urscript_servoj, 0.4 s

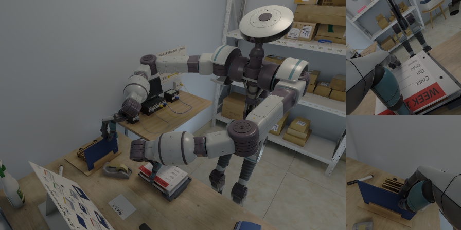R joints 86 66 -90 105 40 -89 133, 696 -500 156, 32 1 -95, 11 -99 3, 2, tips 21 47 154, 34 69 155, 9 70 154. L joints 88 1 -100 58 -60 96 58, 610 -145 67, -5 -1 -100, 100 3 -5, 119, tips 22 24 146, 30 -140 148, 6 -140 150. Torso joints 558. Base. Camera 1176 430 916, -63 -57 -52, -67 74 1
servoj([1.5064, 1.1569, -1.5746, 1.8261, 0.7038, -1.5546, 2.3237]) # right
rq_move(251) # right
set_thumb([0.021, 0.047, 0.154]) # right
set_index([0.034, 0.069, 0.155]) # right
set_middle([0.009, 0.070, 0.154]) # right
servoj([1.5429, 0.0177, -1.7446, 1.0121, -1.0457, 1.6834, 1.0091]) # left
rq_move(0) # left
set_thumb([0.022, 0.024, 0.146]) # left
set_index([0.030, -0.140, 0.148]) # left
set_middle([0.006, -0.140, 0.150]) # left
set_torso([0.558])
set_base([0.000, 0.000, 0.0000])

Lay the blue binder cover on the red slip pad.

rq_move(254) # right
set_thumb([0.023, 0.066, 0.147]) # right
set_index([0.032, 0.060, 0.151]) # right
set_middle([0.008, 0.062, 0.151]) # right
servoj([1.5379, 0.0131, -1.7463, 1.0005, -1.0483, 1.6832, 1.0019]) # left
set_thumb([0.020, 0.014, 0.149]) # left
set_index([0.029, -0.127, 0.152]) # left
set_middle([0.006, -0.133, 0.151]) # left
set_base([0.000, 0.000, 0.0003])
